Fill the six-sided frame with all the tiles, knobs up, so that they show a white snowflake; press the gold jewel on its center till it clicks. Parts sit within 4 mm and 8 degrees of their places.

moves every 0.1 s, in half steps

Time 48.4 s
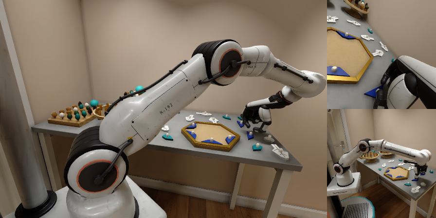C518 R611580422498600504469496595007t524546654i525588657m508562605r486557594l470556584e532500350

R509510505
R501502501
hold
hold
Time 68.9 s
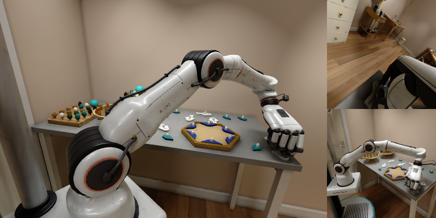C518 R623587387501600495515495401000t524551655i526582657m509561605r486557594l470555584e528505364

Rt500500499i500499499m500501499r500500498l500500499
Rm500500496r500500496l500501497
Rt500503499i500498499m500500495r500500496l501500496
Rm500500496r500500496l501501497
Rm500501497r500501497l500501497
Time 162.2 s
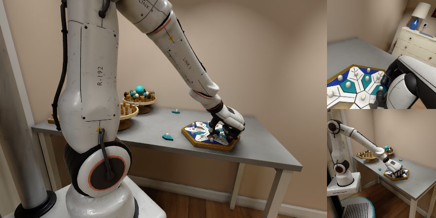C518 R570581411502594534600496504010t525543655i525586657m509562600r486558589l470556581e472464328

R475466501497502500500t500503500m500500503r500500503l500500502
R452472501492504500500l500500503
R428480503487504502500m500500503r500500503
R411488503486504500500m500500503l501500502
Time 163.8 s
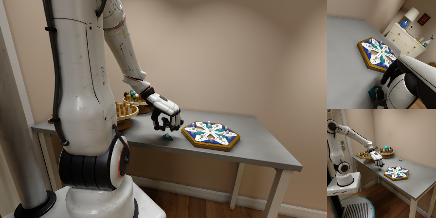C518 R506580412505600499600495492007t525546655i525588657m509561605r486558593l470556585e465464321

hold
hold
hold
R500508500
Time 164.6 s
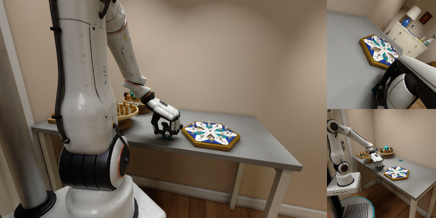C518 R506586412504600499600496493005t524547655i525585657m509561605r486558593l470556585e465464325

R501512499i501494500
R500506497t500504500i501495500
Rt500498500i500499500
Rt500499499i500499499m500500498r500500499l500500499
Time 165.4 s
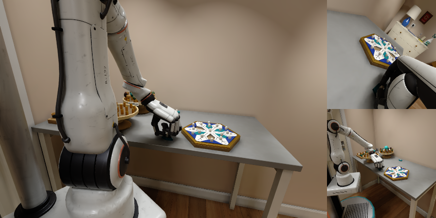C518 R506587412504600500600496493000t525550654i526580656m509562601r486557590l469556581e465464326

Rt500501500
Rr500501499
R501492499
R501482499
R503466500
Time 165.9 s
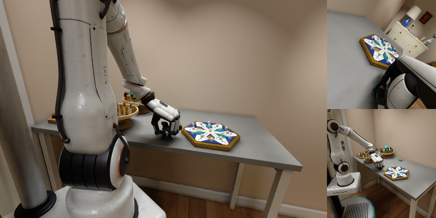C518 R506585412504600500600496493000t525549654i526580656m509562600r486558589l469556580e465464325

R510454501
R531446511
R554448521500502500500
R574462532
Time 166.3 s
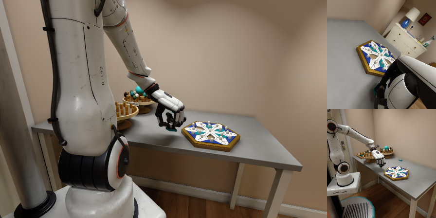C518 R513575415504600500600496492000t525549655i526580656m509562600r486558589l469556580e465464321

R589476538
R594490540499502499500
R594498540501504499500
R593504539
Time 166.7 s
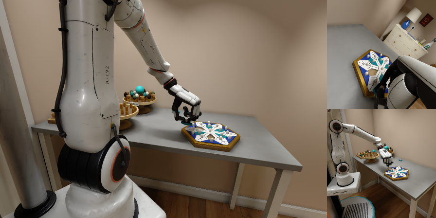C518 R532572423503600499600497490000t525549655i526580656m509562600r486558589l469556580e469464333

R586510535501502496500
R571518530
R550526520
R526526511
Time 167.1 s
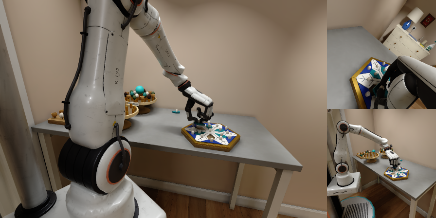C518 R547576430503600498599497490000t525549655i526580656m509562600r486558589l469556580e475467344

R507522501
R499512499
hold
hold
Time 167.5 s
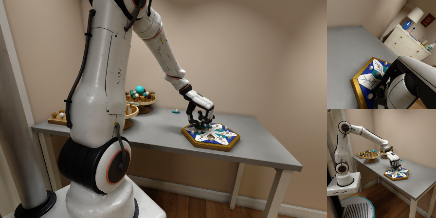C518 R549579430504600499599496490000t525549655i526580656m509562600r486558589l469556580e476467346

hold
R500504497501504501500
R500508497503504503500
R500510497503502503500
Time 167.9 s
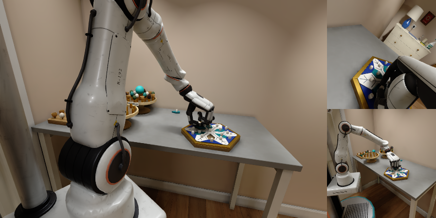C518 R548580430503600500599497488000t525549655i526580656m509562600r486558589l469556580e476467346

R500512497
R500512497
R499510499i500499500
R499506499t500501500
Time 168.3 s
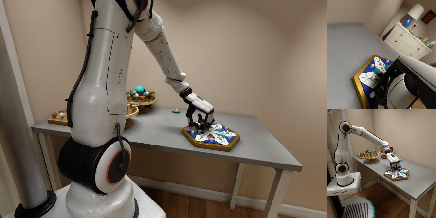C518 R548583430503600500599497487000t525549655i526580657m509562600r486558589l469556580e476468347

R499504499t500499500i500501500
Rt500498500i500502500
Rt500498500i500503500
Rt500497500i499503500
Rt500496500i499504500
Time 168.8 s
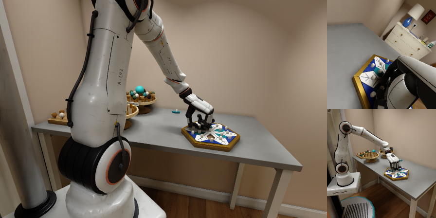C518 R548583430503600500599497488004t524547654i526583656m509562600r486558589l469556580e476468347

Rt500496500
R500494497
R500484497i500502500
R499472507500498500500t500501500m500500501r500500501l500500501
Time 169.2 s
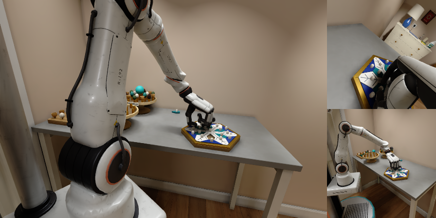C518 R548581430503600500599497488009t524543654i525586656m509562600r486558589l469556580e476467346

R495464520500496500500t500502500i500501500m500500503r500500503l500500502
R484468543500488500500t500502500l501500502
R477476567500482500500m499500503r500500503l501500502
R472488584500478500500t500501500m499500502r500499502l501500502
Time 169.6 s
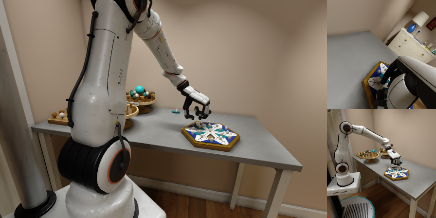C518 R544576442503600500600497498007t524546654i525587656m509561604r486558592l470556583e476468348

R470494593500476500500
R468494597500474500500m500501501r500499501l500500501
R468496597503474500500
R470498595503474500500
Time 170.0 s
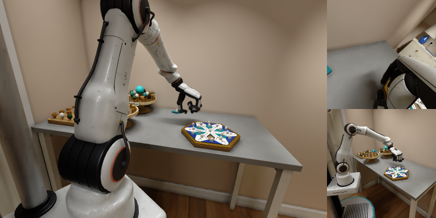C518 R537575463503600500599497516007t524546654i525587656m509562605r486557594l470556584e476472359

R468498597503472500500
R468498597503472500500
R470500595503474500500
R470504595503474500500
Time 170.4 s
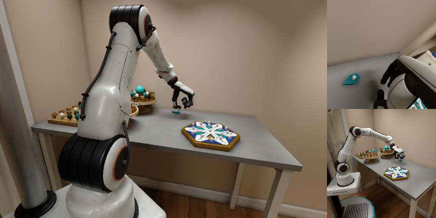C518 R530575484503600500593497536007t524546654i525587656m509562605r486557594l470556584e477478370

R468508594503474500500
R472510581506478500500
R480514564506482500500
R488518541503488500500
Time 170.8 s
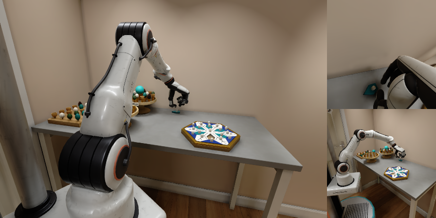C518 R525579501504600501587496550007t524546654i525587656m509562605r486557594l470556584e477486380

R493520521503494500500
R499512507
hold
hold
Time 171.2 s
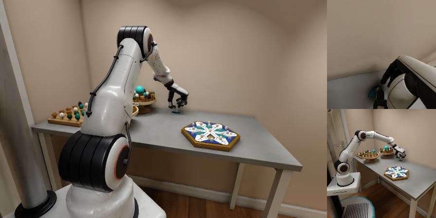C518 R524581503504600501586496551007t524546654i525587656m509562605r486557594l470556584e477488383

R500498497
hold
R500500497
R501506496500498500500
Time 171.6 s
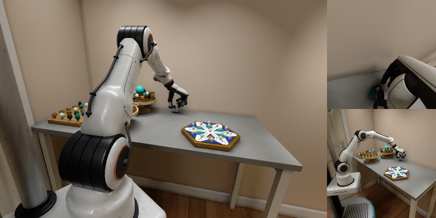C518 R524582503504600502586496551007t524546654i525587656m509562605r486557594l470556584e477488383

R501514496
R500522497
R500522497t500503500i500497500
R500518497t500505500i500496500
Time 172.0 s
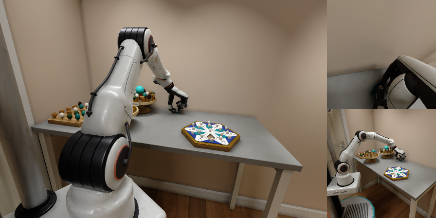C518 R524587503504600501586496552005t525548654i525586656m509562605r486557594l470556584e478489383

R500508497i500496500
R500504497t500503500i500495500
Rt500502500
Rt500498500i500500501
Rt500499499i500500499m500500499r500500499l501500499
R500500497m500500497r500501497l501500498
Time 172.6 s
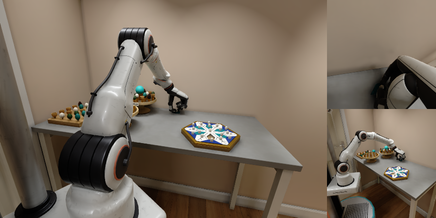C518 R524587503504600502586496552001t524550654i526583656m509562605r486557593l470556584e478489384

Rt500502500i500498500m500500496l500501497
Rr499501497
Rm500500498l500500498
R500496497
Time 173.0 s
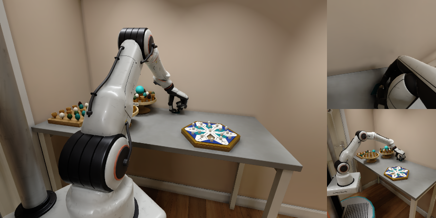C518 R524587503504600502586496552000t524550655i526582656m509562601r486558590l469556581e478489384

R500486497r500500499
R500472494
R503454489500504500500
R507444476500512500500
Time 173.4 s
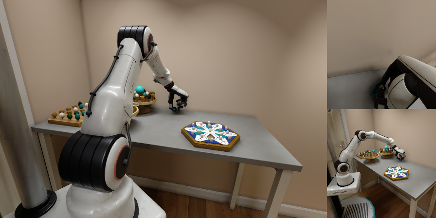C518 R524582502504600502586496551000t524550655i526582657m509562600r486558589l469556580e477487382

R513448454500524500500
R520460436500532500500
R524474426500536500500
R524484423499538499500
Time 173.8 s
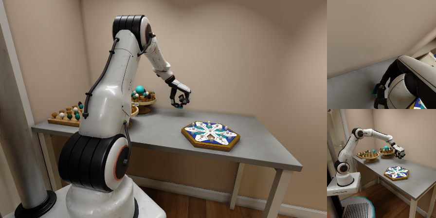C518 R528574490504600502595496531000t524550655i526582657m509562600r486558589l469556580e476482375

R522490422497540500500
R522494422497540500500
R524498423497538500500
R524498423497538500500
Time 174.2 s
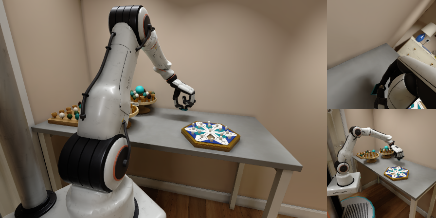C518 R533572474504600501600496503000t524550655i526582657m509562600r486558589l470556580e476478370

R525498422497540500500
R525500422497540500500
R524500423497538500500
R524500423497538500500
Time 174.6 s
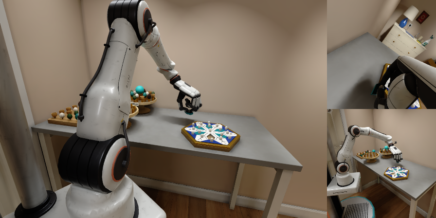C518 R539572458504600500596496474000t524550655i526582657m509562600r486558589l469556580e477476366

R525498422497540500500
R525500422496540502500
R525498422497538500500
R524500423497538500500
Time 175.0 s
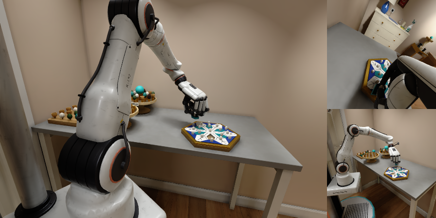C518 R544572441503600499585496448000t524550655i526582657m509562600r486558589l469556580e479474362

R524500420497540500500
R525500422497540500500
R525502422497538500500
R525504422497538500500
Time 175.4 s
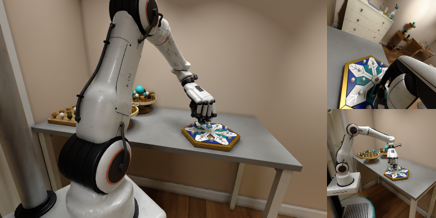C518 R550572425503600498567496426000t524550655i526582657m509562600r486558589l469556580e482473359

R524506423497540500500
R524510426497538500500
R520516436497532500500
R514520450497524500500
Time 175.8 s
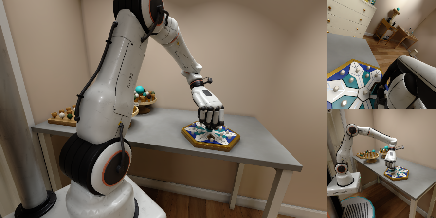C518 R555575410502600497544496410000t524550655i526582657m509562600r486558589l470556580e485473356

R508526472497514500500
R503524489
R500514497
R501502499500500500500
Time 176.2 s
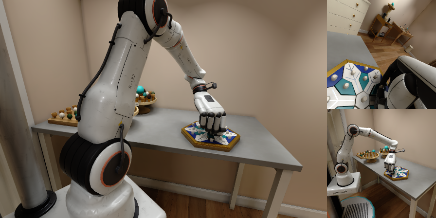C518 R556579406502600496539495408000t524550655i526582657m509562600r486558589l469556580e487474357

hold
hold
R499500499499498499500
R500502497498496496500
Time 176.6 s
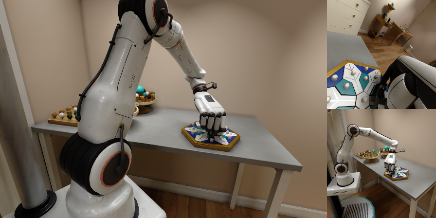C518 R556579406502600495539495408000t524550655i526582657m509562600r486558589l470556580e487474358

R500508497
R499510499
R497512497
R498510496
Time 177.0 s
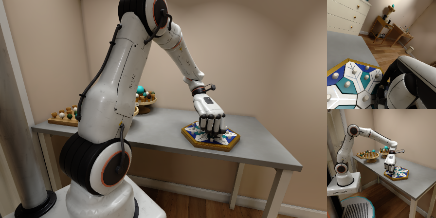C518 R556582406503600495540494409000t524550655i526582657m509562600r486558589l470556580e487474358

R498508496t500501500
Rt500499500i500501500
R500500497t500498500i500502500
Rt500497500i500502500
